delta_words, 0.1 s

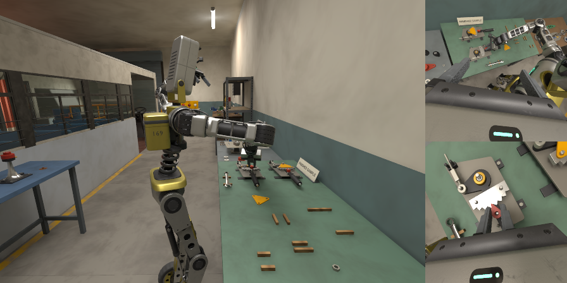R 226 415 1164, 15 85 50, 96 0 -30, 19. L -56 -78 1338, 55 70 -46, -52 -14 -84, 110. Base. Camera 495, -1 22 98, 100 2 0

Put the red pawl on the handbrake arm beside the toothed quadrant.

R left 1 down 8 tipright 1 close 19 B500500500
